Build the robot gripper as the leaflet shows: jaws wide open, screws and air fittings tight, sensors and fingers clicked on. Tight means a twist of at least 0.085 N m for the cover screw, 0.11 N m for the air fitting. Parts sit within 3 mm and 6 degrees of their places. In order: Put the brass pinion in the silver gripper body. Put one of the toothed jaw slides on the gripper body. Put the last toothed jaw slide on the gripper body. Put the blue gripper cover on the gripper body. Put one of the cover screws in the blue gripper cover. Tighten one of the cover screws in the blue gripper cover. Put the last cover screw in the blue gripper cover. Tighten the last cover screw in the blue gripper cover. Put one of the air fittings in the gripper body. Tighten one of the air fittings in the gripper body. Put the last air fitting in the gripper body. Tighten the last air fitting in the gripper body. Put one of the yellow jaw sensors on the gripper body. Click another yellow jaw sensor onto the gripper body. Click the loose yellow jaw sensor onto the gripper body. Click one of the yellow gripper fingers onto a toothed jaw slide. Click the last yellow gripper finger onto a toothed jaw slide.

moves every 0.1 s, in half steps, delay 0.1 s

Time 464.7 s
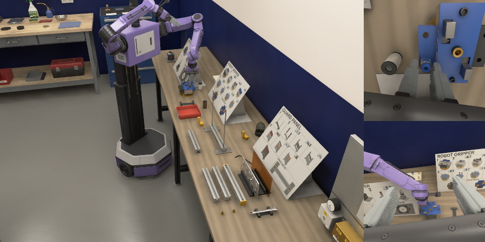C533 R488646776579557523527500404094e388641709 L514766797500600500400500498023e526668868

L491500494502344499500
L494500494502384499500
L498500497500438500476
L501500502500518500500
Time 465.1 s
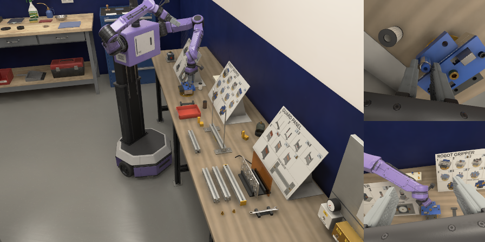C533 R488646776579557523527500404094e388641709 L512766796500600500437500423022e527671868

L505500504500586500500
L508500504500632500500
L511500505500654500500
L511500502500662500500
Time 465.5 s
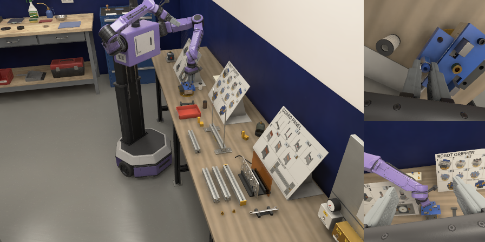C533 R488646776579557523527500404094e388641709 L512766796500600500417500445016e527670868

L513500501500664500500e498482497
L511500498500664500500
L511500495500664500500
L510500493500664500500
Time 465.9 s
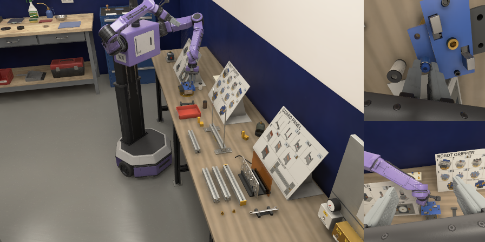C533 R488645776579557523527500404094e387641709 L514766796500600500407500537016e526667867

L509500492500666500500
L506500491500666500500
L503500491500666500500
L502500489500664500500
